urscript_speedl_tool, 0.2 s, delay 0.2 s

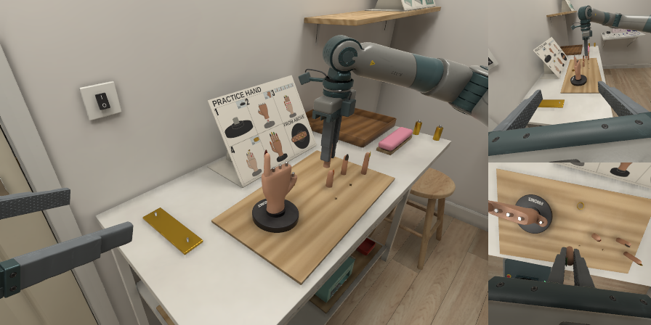R 216 382 679, 0 100 0, 67 0 74, 16. L -210 244 289, 51 36 78, 84 0 -55, 128. Base. Camera 555, -1 51 86, 100 3 0

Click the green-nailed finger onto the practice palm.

speedl(in_tool([0.015, -0.048, -0.051, 0.00, 0.00, 0.73]), a=5) # right
rq_move(255) # right
speedl(in_tool([-0.001, -0.001, -0.002, 0.00, 0.00, 0.00]), a=5) # left
rq_move(0) # left
set_base([0.000, 0.000, 0.00])
